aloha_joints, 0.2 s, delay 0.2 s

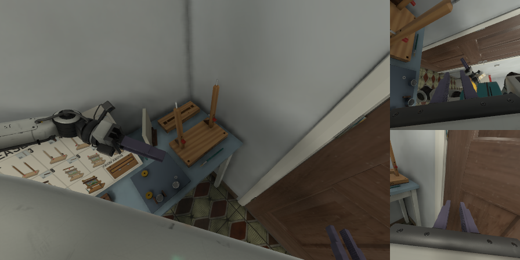R joints -60 -2 29 120 -53 27 -111, 266 -378 832, 96 -1 -29, -1 -100 0, 26. L joints 1 83 -30 117 -29 51 -23, 314 167 960, 2 -94 -33, -16 -33 93, 30. Torso joints 392. Base. Head 14 53. Camera 142 18 1353, 59 15 -80, 25 -97 0
[0.014, 1.440, -0.532, 2.045, -0.504, 0.895, -0.400, 0.23, -1.050, -0.040, 0.510, 2.102, -0.928, 0.478, -1.932, 0.21, 0.392, 0.000, 0.000, 0.000, 0.248, 0.919]

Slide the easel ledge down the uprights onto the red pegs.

[0.008, 1.447, -0.531, 2.046, -0.496, 0.892, -0.409, 0.23, -1.050, -0.041, 0.510, 2.102, -0.928, 0.477, -1.932, 0.21, 0.392, 0.000, 0.000, -0.157, 0.248, 0.919]
